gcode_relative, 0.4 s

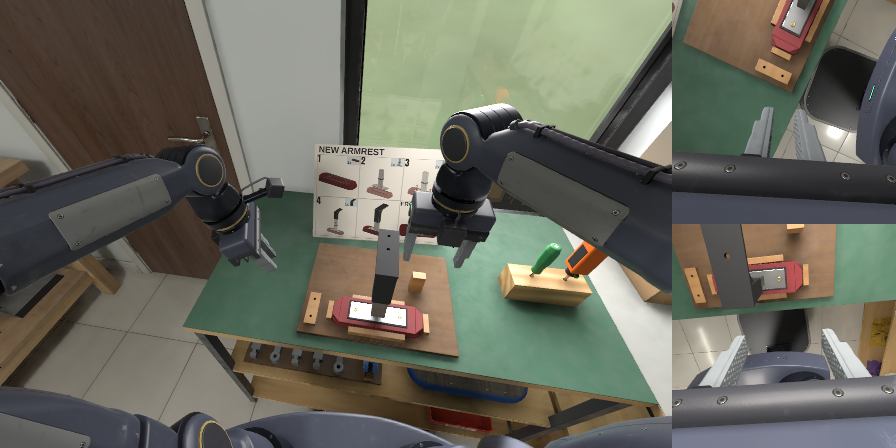R 370 -142 327, 0 1 -100, -10 -99 -1, 76. L 378 154 282, 8 -30 -95, -97 -25 0, 21. Base. Camera 52 5 718, 70 4 -71, 6 -100 0

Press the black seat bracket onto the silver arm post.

T1 G91 G1 X-8.6 Y-16.1 Z10.4
